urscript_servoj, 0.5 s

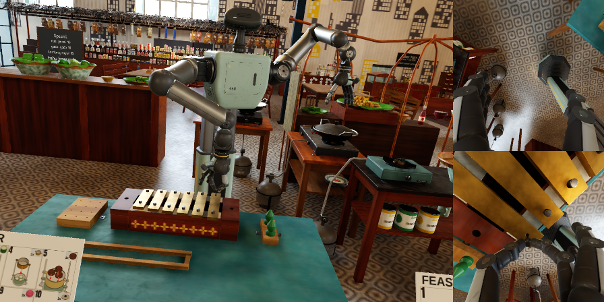R joints 85 44 -115 114 -68 -11 -42, 404 -222 938, -7 -2 -100, -93 -35 7, 6, tips 0 -13 143, 23 78 145, 0 10 144, -23 77 146. L joints 21 134 -11 127 -74 41 -150, 313 464 1305, 0 0 -100, 0 -100 0, 126, tips 0 76 145, 23 -74 147, 0 -74 147, -23 -74 147. Torso joints 891. Base. Camera 1542 -759 1517, -85 43 -31, 42 90 9
servoj([1.4827, 0.7648, -2.0060, 1.9817, -1.1799, -0.1969, -0.7410]) # right
rq_move(244) # right
set_thumb([0.000, -0.013, 0.143]) # right
set_index([0.023, 0.078, 0.145]) # right
set_middle([0.000, 0.010, 0.144]) # right
set_ring([-0.023, 0.077, 0.146]) # right
servoj([0.3625, 2.3367, -0.1943, 2.2146, -1.2844, 0.7075, -2.6131]) # left
rq_move(0) # left
set_thumb([0.000, 0.076, 0.145]) # left
set_index([0.023, -0.074, 0.147]) # left
set_middle([0.000, -0.074, 0.147]) # left
set_ring([-0.023, -0.074, 0.147]) # left
set_torso([0.891])
set_base([0.000, 0.000, 0.0000])

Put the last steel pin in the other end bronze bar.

servoj([1.4684, 0.7594, -2.0103, 1.9679, -1.1684, -0.2057, -0.7506]) # right
rq_move(255) # right
set_thumb([0.000, 0.011, 0.129]) # right
set_middle([0.000, -0.027, 0.118]) # right
set_ring([-0.023, 0.078, 0.145]) # right
servoj([0.3610, 2.3369, -0.1930, 2.2137, -1.2844, 0.7081, -2.6130]) # left
set_base([0.000, 0.000, 0.0004])
